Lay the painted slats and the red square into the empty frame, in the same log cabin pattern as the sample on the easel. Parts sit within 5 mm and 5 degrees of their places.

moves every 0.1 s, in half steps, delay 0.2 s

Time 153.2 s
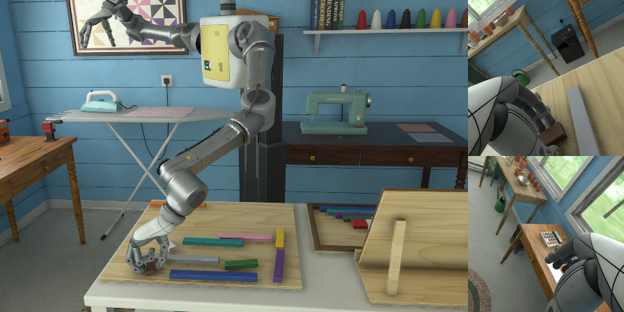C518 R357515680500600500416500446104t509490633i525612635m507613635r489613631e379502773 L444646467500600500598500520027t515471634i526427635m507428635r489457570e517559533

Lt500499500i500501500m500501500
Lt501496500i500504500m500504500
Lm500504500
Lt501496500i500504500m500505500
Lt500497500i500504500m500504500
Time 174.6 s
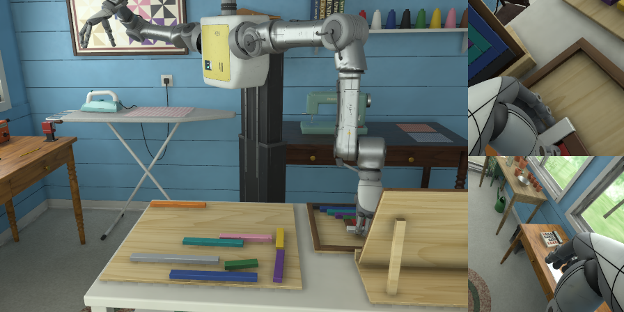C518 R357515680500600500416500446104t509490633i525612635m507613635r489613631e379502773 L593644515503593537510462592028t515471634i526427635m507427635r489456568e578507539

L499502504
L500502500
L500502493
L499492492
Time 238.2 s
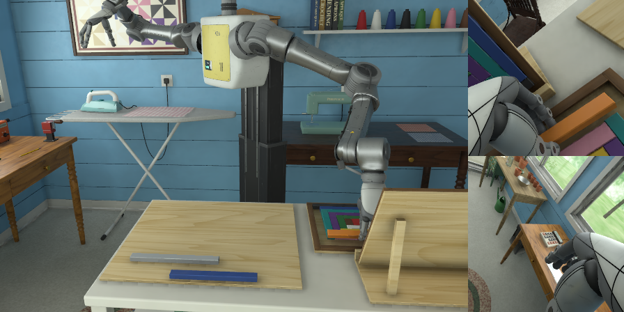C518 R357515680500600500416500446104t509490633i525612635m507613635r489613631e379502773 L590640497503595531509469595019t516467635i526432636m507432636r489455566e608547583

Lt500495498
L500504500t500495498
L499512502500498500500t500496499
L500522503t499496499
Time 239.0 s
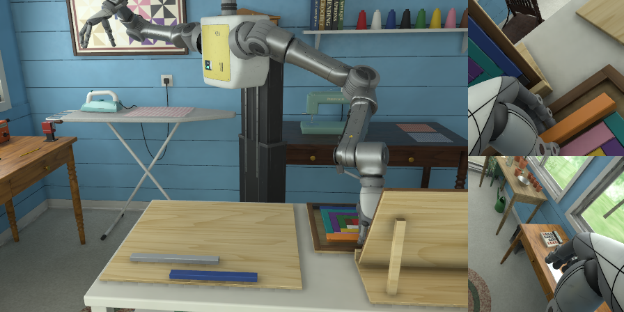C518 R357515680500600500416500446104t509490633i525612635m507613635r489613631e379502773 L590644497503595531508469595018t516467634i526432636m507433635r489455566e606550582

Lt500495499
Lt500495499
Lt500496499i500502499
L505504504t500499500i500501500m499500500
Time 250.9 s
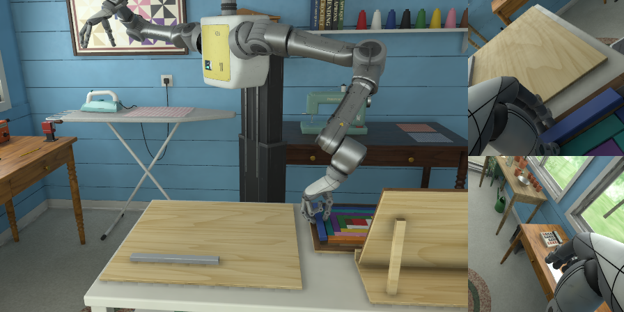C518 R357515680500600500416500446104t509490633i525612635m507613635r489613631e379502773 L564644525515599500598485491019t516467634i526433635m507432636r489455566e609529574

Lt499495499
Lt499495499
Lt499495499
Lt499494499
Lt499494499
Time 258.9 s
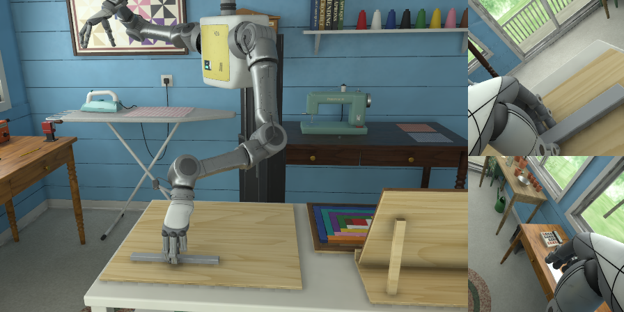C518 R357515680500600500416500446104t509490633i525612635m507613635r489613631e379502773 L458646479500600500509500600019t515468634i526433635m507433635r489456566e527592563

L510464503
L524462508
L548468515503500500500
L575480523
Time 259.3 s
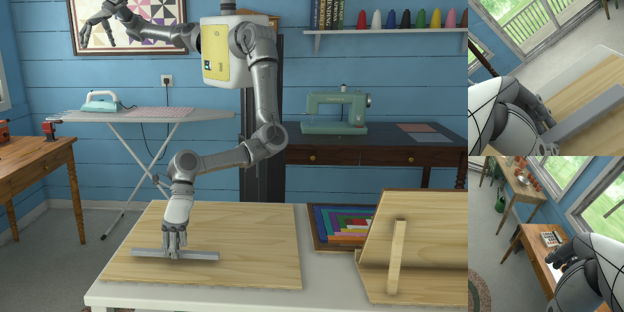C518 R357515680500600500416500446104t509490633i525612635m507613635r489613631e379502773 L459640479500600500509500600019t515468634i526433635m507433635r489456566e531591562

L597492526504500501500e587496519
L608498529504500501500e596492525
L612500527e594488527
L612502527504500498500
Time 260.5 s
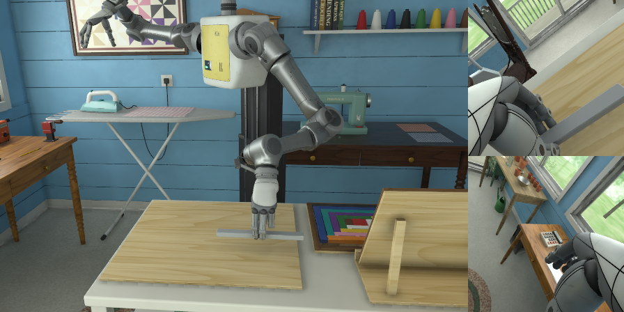C518 R357515680500600500416500446104t509490633i525612635m507613635r489613631e379502773 L522636493501600507510493599019t515468634i526433635m507433635r489456566e584580583

L614502507504500498500
L612502505
L613502501503500500500
L614506499503498500500
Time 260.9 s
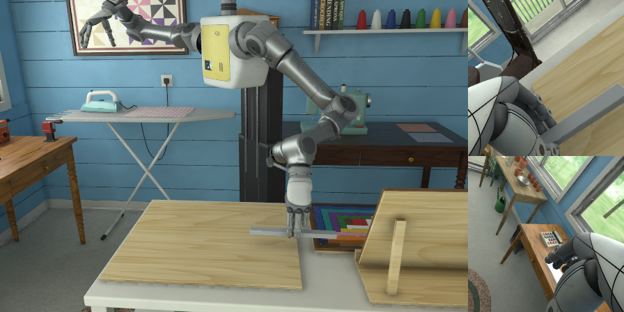C518 R357515680500600500416500446104t509490633i525612635m507613635r489613631e379502773 L545636494501599510510490599019t515468634i526433635m507433635r489456566e596571589

L616510498504498498500
L615512495504500498500
L609514493
L602514493503500500500
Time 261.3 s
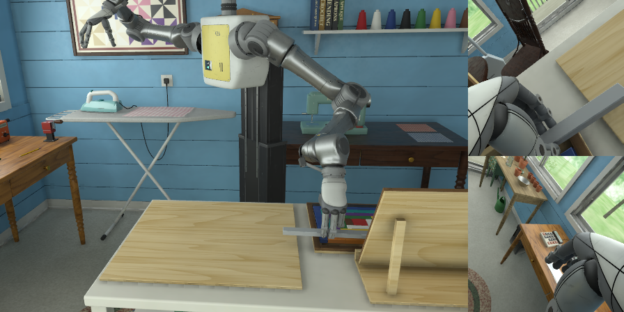C518 R357515680500600500416500446104t509490633i525612635m507613635r489613631e379502773 L569638494501599513509487599019t515468634i526433635m507433635r489456566e604561592

L579512493
L551510495
L526506499
L510504503
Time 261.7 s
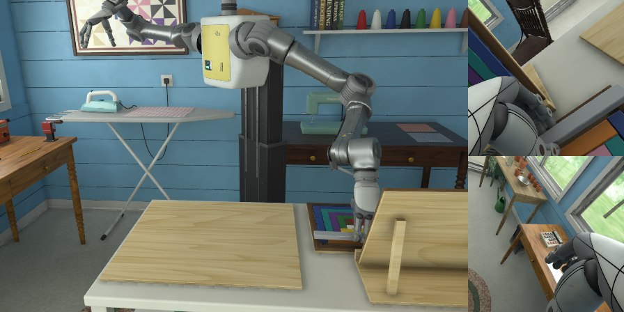C518 R357515680500600500416500446104t509490633i525612635m507613635r489613631e379502773 L588640492501599515510485598019t515468634i526433635m507433635r489456566e607556590

hold
hold
hold
hold
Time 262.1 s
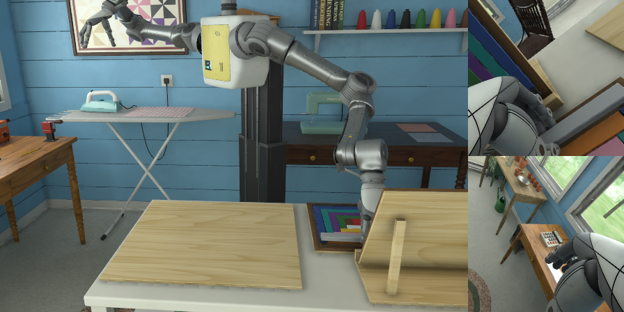C518 R357515680500600500416500446104t509490633i525612635m507613635r489613631e379502773 L590641492502599514509486599019t515468634i526433635m507433635r489456566e607556590

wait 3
L499504502501500498500
L497510500500500497500
L497510500500498497500
L499510502
L502508501
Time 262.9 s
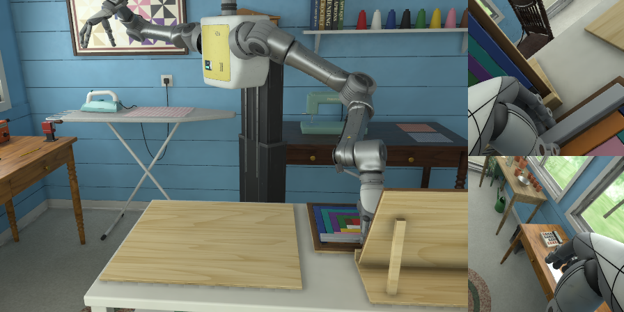C518 R357515680500600500416500446104t509490633i525612635m507613635r489613631e379502773 L589642492503599515509485598019t515468634i526433635m507433635r489456566e606557590

L502508501
L500506503
L500504503
hold
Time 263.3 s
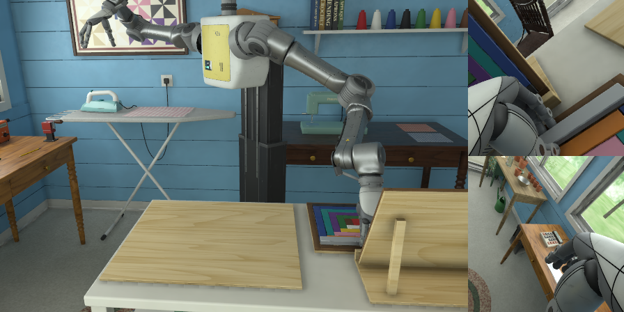C518 R357515680500600500416500446104t509490633i525612635m507613635r489613631e379502773 L589644492503599515508485599019t515468634i526433635m507433635r489456566e605558590

hold
hold
L504504501
hold
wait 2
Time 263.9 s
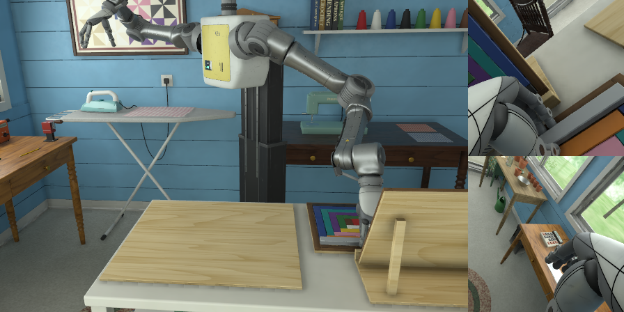C518 R357515680500600500416500446104t509490633i525612635m507613635r489613631e379502773 L589644492503599514508485599019t515468634i526433635m507433635r489456566e605558590

Lt500498499i500501500m500501500
Lt500499500i500499500m500501500
Lt500501500m500499500
hold
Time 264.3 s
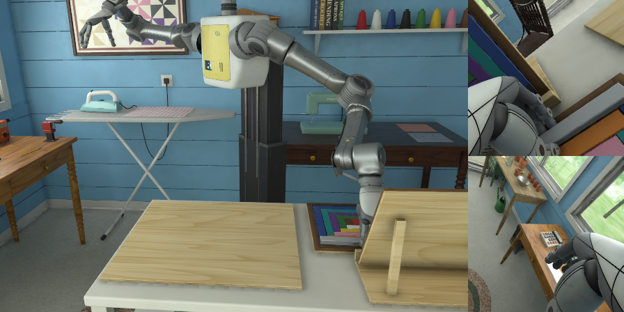C518 R357515680500600500416500446104t509490633i525612635m507613635r489613631e379502773 L589644492503599514508485599020t515469634i526433635m507433636r489456566e605558590

Lt500501500i500498500m500498500
Lt500501500i500497500m500498500
Lt500502500i500496500m500497500
L502502501t500503500i500496501m500497500
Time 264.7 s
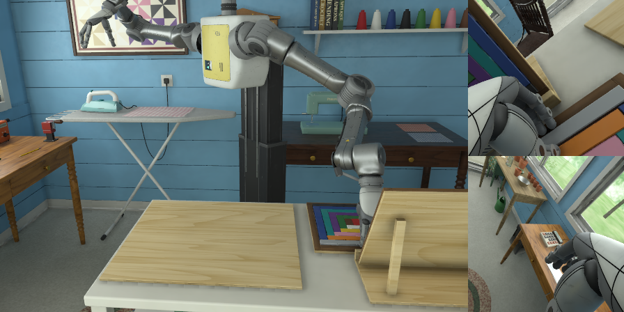C518 R357515680500600500416500446104t509490633i525612635m507613635r489613631e379502773 L590644492503599515508485599022t515470634i526432634m507431635r489456566e605558590

L502492501
L502474501t500500499
L500460500t500499500m500499500r500500501
L499454502r500500503
L500464503r500500504
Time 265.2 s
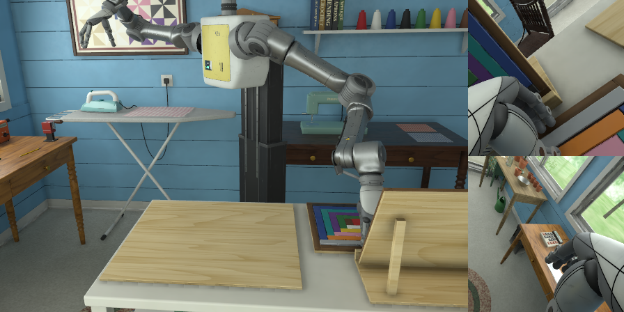C518 R357515680500600500416500446104t509490633i525612635m507613635r489613631e379502773 L590640492503599515508485599027t515472634i526429635m507429635r489456566e607555590

Lt500499500
Lr500500502
hold
hold
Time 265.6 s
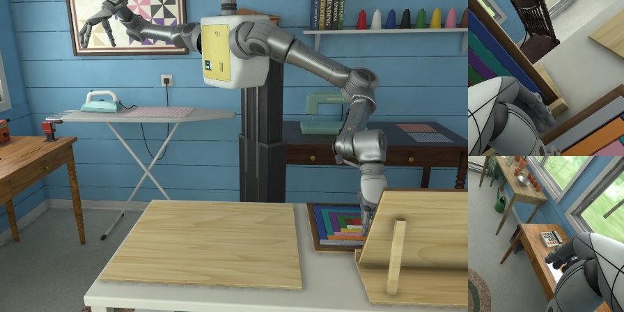C518 R357515680500600500416500446104t509490633i525612635m507613635r489613631e379502773 L590634492503599515508485599026t515471634i526429635m507428635r489456570e609552591

hold
L501478508497500500500t500502500i500498500m500498500
L503454517494500501500t499505500i500494500m500495500
L505432531492502501500t499508500i500491500m500492500
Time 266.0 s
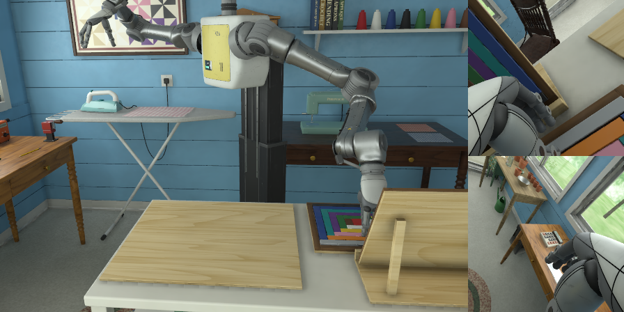C518 R357515680500600500416500446104t509490633i525612635m507613635r489613631e379502773 L590634492503599515508485599026t515471634i526429635m507428635r489456571e609551592

L505424544488502503500t498510500i500490500m500490500e529474568
L506424549486500505500t498511500i500490500m500489500e519500586
L506434546486500505500t498511500i500490500m500489500e506522586
L504454538490500503500t498511500i500489500m500490500e499524566
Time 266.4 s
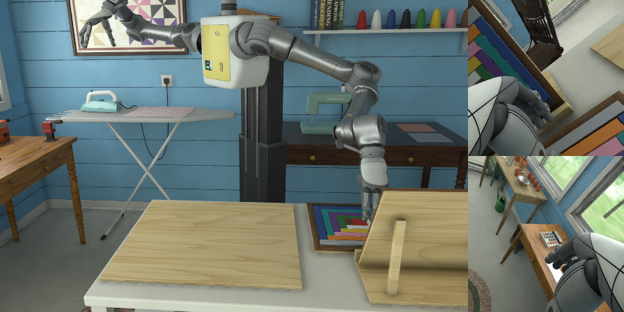C518 R357515680500600500416500446104t509490633i525612635m507613635r489613631e379502773 L590620499502600507509493599047t513480634i526418635m507418635r489456571e615548605

L504474525493500502500t498510499i500489500m500490500e497516542
L503490510t498510499i500489500m500489500e499506519
Lt498510500i500490500m500489500
L502502501500500500500t498511500i500490500m500489500
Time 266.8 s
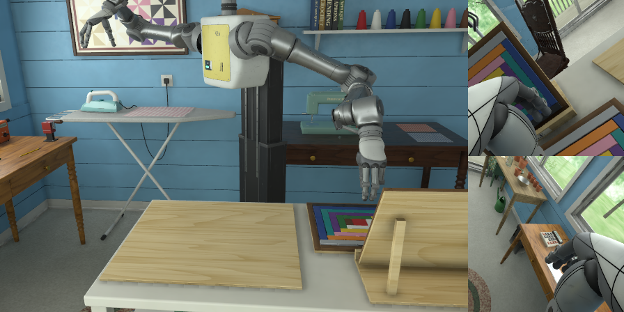C518 R357515680500600500416500446104t509490633i525612635m507613635r489613631e379502773 L591610505500600500509500600074t511494634i526403636m507404635r489456571e614552615

Lt498510499i500490499m500490500
L500502503t499507499m500493500
hold
hold
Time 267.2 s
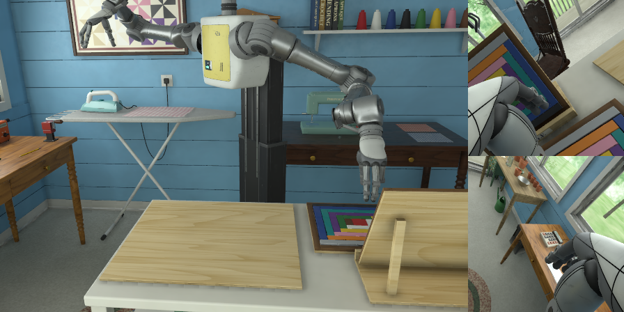C518 R357515680500600500416500446104t509490633i525612635m507613635r489613631e379502773 L591610505500600500509500600102t509508633i526390635m507390635r489456571e614552615

hold
hold
hold
hold
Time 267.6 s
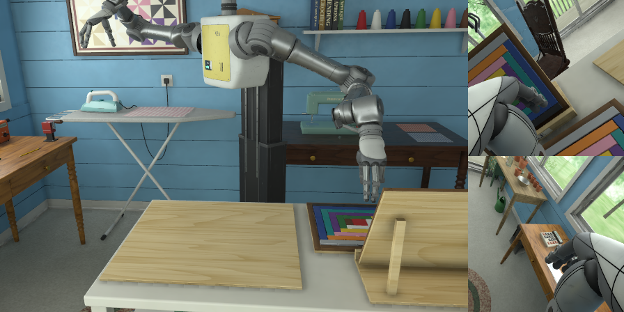C518 R357515680500600500416500446104t509490633i525612635m507613635r489613631e379502773 L591610505500600500509500600104t509510633i526388635m507388635r489456571e614553615

hold
hold
hold
hold
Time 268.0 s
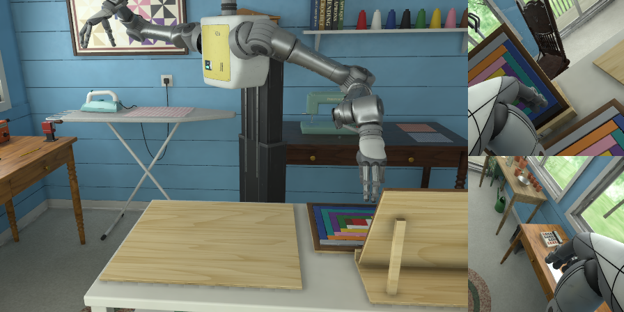C518 R357515680500600500416500446104t509490633i525612635m507613635r489613631e379502773 L591610505500600500509500600104t509510633i526388635m507388635r489456571e614553615

done
